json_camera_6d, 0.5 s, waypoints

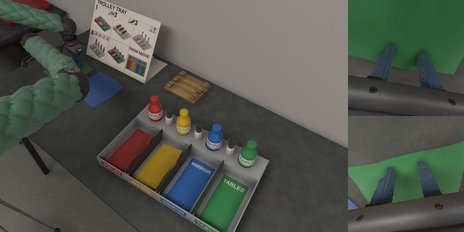R -605 -208 1400, 12 56 82, -74 -50 45, 37. L -508 -284 1470, 0 66 75, -74 -50 45, 38. Base. Camera 922, 0 -67 -75
{"right": {"position": [-0.605, -0.208, 1.400], "rotation": [-0.664, 0.659, -0.354, -0.738, -0.503, 0.449], "gripper": 0.037}, "left": {"position": [-0.508, -0.284, 1.470], "rotation": [-0.672, 0.555, -0.491, -0.741, -0.501, 0.447], "gripper": 0.038}, "base": [0.000, 0.000, 0.000]}

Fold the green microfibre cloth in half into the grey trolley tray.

{"right": {"position": [-0.604, -0.207, 1.401], "rotation": [-0.662, 0.662, -0.352, -0.739, -0.498, 0.454], "gripper": 0.031}, "left": {"position": [-0.508, -0.283, 1.471], "rotation": [-0.672, 0.550, -0.496, -0.741, -0.496, 0.453], "gripper": 0.031}, "base": [0.000, 0.000, 0.000]}
